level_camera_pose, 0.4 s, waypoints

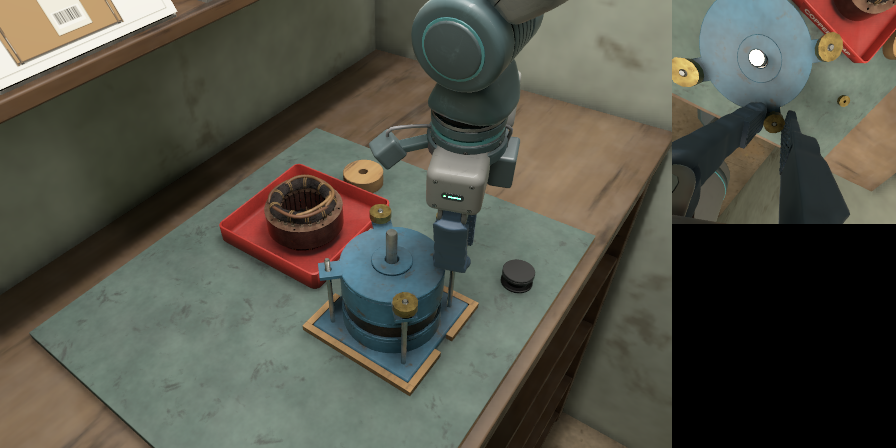R 104 424 446, 4 99 13, 33 -14 93, 23. Camera 545, -4 66 75, 100 6 0
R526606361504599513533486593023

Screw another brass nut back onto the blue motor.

R526606362503599514528486595038
